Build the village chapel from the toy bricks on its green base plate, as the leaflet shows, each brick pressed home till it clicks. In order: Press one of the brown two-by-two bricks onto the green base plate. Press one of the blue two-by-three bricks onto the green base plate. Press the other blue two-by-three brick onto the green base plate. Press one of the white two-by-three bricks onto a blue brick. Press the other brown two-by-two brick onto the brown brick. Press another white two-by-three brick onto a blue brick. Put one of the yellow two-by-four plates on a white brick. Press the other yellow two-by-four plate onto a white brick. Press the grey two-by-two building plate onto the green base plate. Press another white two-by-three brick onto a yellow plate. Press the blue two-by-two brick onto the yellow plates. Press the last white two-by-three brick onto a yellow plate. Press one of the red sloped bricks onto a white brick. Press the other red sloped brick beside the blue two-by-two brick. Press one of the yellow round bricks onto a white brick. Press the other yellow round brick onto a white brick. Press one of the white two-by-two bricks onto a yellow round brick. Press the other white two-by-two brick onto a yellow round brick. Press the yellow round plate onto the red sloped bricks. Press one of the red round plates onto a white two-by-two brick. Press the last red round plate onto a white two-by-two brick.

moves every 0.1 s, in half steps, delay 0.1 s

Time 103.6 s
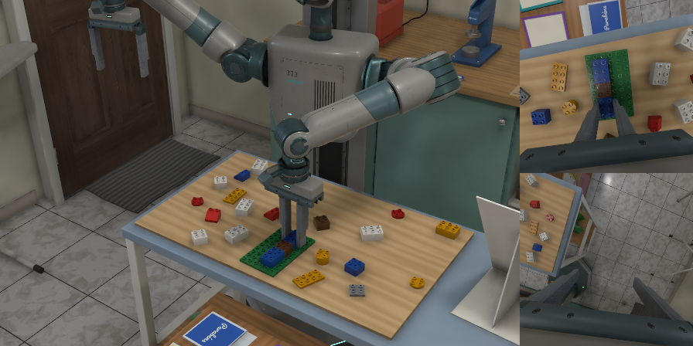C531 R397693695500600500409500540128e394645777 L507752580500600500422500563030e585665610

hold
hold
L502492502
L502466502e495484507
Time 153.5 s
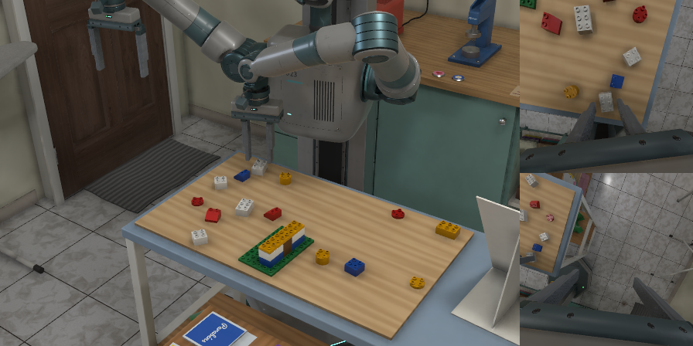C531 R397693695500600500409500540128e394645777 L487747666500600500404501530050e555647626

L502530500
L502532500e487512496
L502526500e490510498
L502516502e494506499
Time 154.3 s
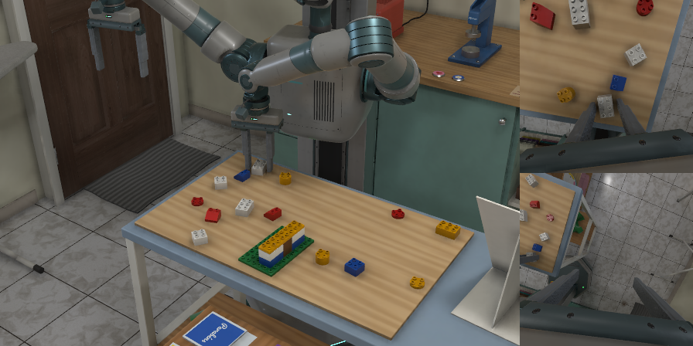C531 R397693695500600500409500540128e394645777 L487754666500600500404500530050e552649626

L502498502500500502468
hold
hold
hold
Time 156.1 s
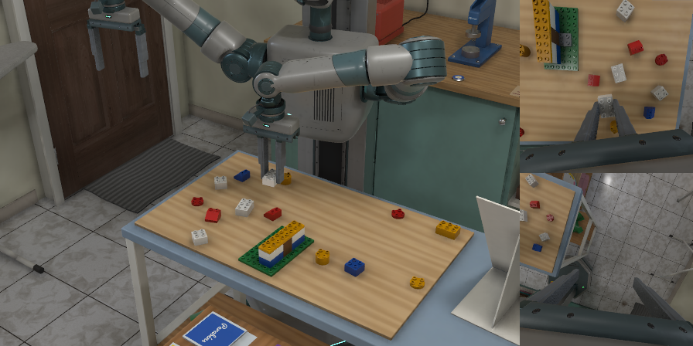C531 R397693695500600500409500540128e394645777 L497738624500600501412499548030e579657614

L532492376498516500500
L530496374498516500500
L532498374498516500500
L530500376498514500500
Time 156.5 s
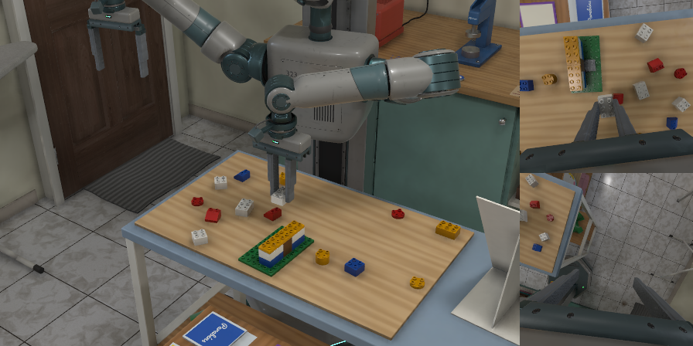C531 R397693695500600500409500540128e394646777 L502737601500600501418499557030e586663611

L527502393498512500500
L520504418498510500500
L513504454
hold
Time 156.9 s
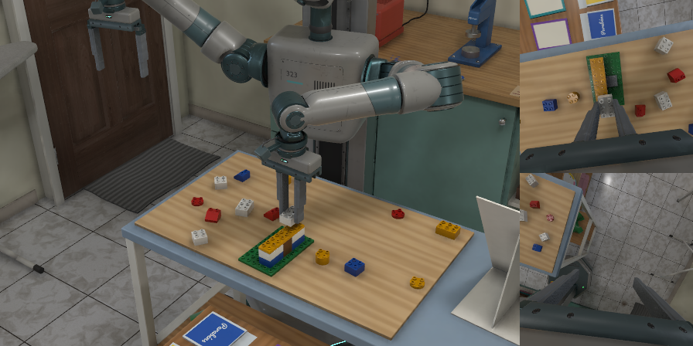C531 R397693695500600500409500540128e394646778 L506738582500600501422499563030e588669608

L503498495
L502498500498500500500
hold
hold
L500502502
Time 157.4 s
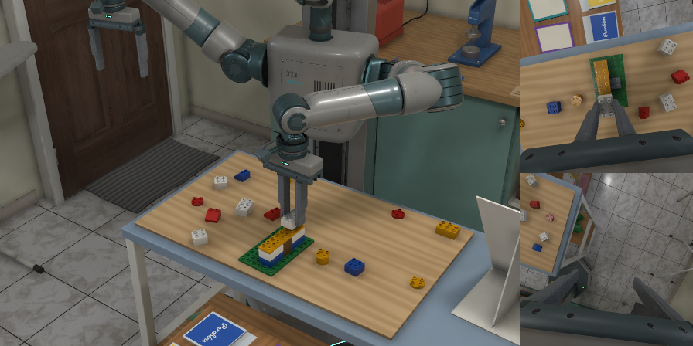C531 R397693695500600500409500540128e394646778 L507738581500600500422500563030e588669608

L502506502
L502510502
L502510502
L500506502
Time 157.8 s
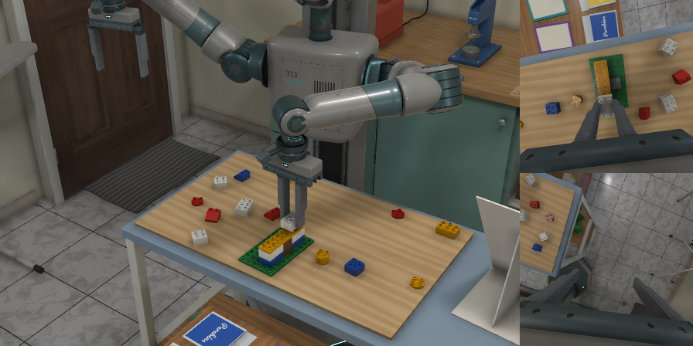C531 R397693695500600500409500540128e394646778 L506739581500600500422500563030e588670608

L499502504
L500500500
L502500498
L508500497
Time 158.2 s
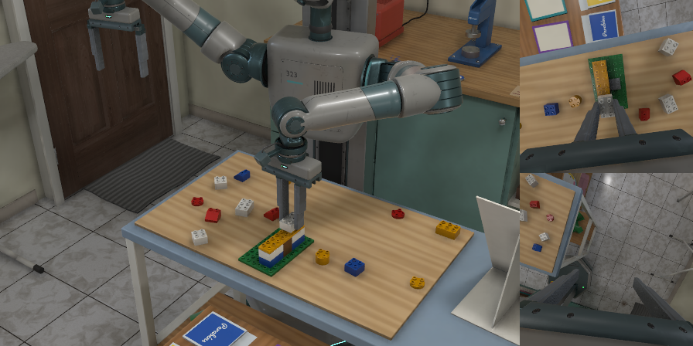C531 R397693695500600500409500540128e394646778 L506740581500600500422500563030e587670608

L510500499
L509500503
L505500507
L501500506
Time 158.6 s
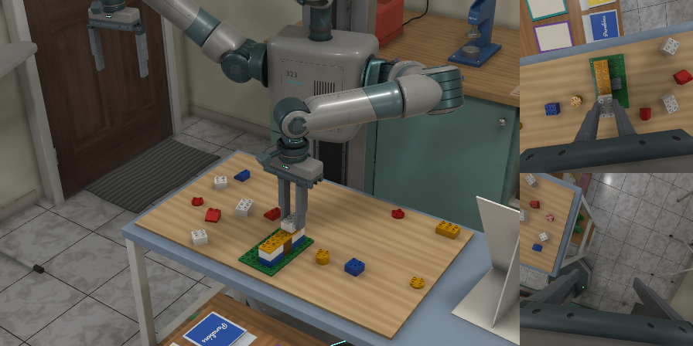C531 R397693695500600500409500540128e394646778 L507740581499600500422500563030e588671607

L497500505
L498504502
L500510500
L502518500
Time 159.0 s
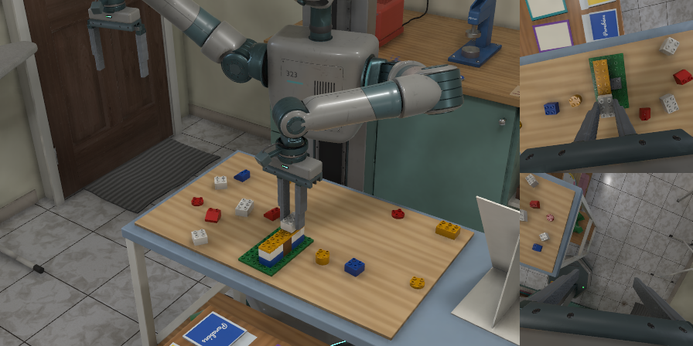C531 R397693695500600500409500540128e394646777 L507740581500600500422500563030e588670608

L502526500
Le497508496
L502522500
hold
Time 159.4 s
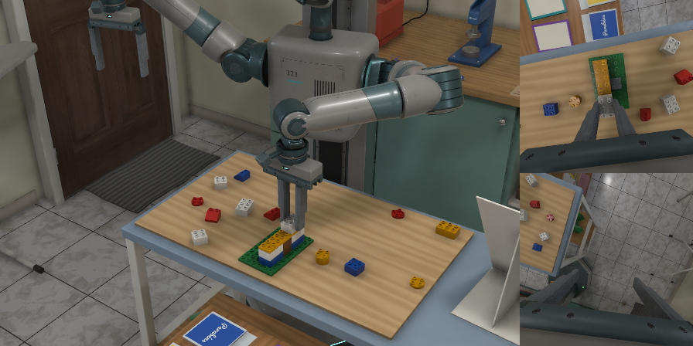C531 R397693695500600500409500540128e394645777 L507741581500600500422500563030e588671607

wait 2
L502510500
L502502500500500500520
L502500500
hold
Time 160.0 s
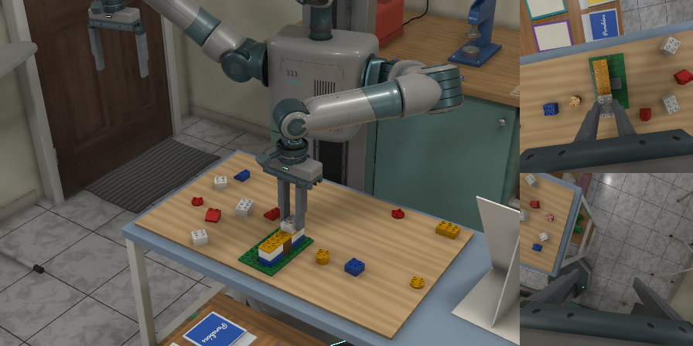C531 R397693695500600500409500540128e394645777 L507741581500600500422500563042e588670607

L502494502
L503488504
L502464502
L508440497
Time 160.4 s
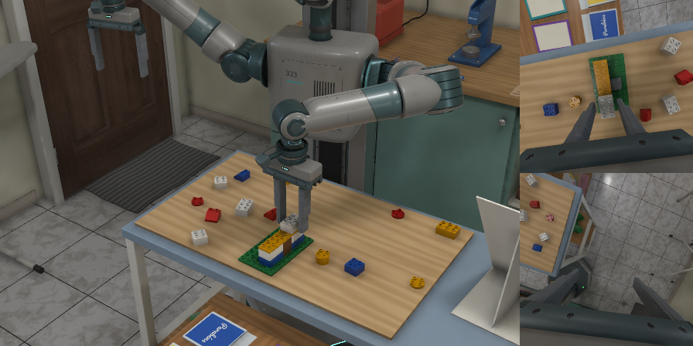C531 R397693695500600500409500540128e394645778 L506741581500600500422500563050e588670607

L533442477500502500500
L564464456500504500500
L586492441500506500500
L592508436500506500500
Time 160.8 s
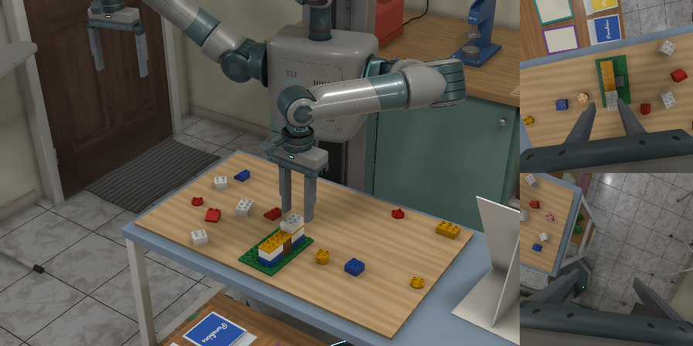C531 R397693695500600500409500540128e394645778 L511732578500600500423500564050e591668609

L592520436500506500500e552524496
L588528438500506498500e546526497
L582540441500506498500e542530496
L575550448500506500500
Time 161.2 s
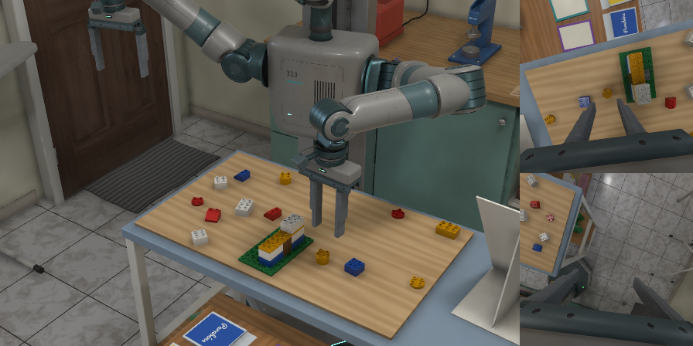C531 R397693695500600500409500540128e394646778 L527735566500600500426500567050e602672608

L561556459500504500500
L543552473
L520532487498502500500
L508514497
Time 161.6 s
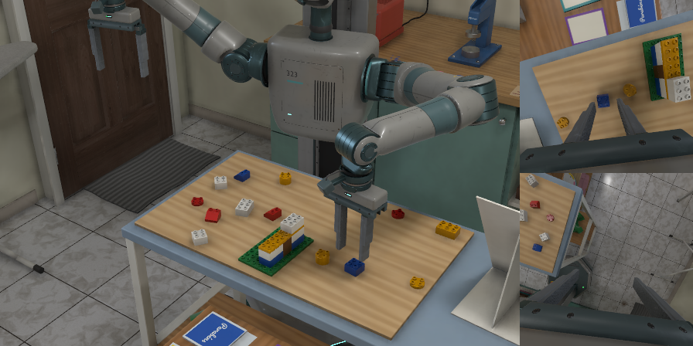C531 R397693695500600500409500540128e394645778 L538744558500600501427499569050e608678607

hold
L502498502
hold
L502500500
